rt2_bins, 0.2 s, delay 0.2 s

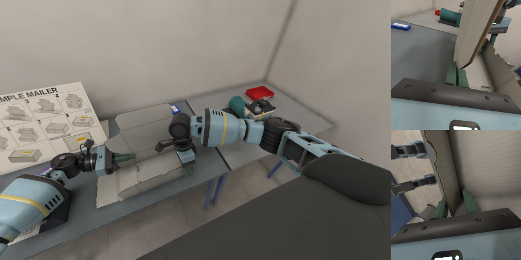R 436 -96 816, -27 6 -96, 96 3 -27, 33. L 570 93 845, 1 -96 -27, -100 -1 0, 3. Base. Camera 179 -30 1334, 63 -27 -73, -39 -92 0

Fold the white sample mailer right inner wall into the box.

0 128 136 130 171 109 123 195 128 128 128 128 128 127 255 128 128 128
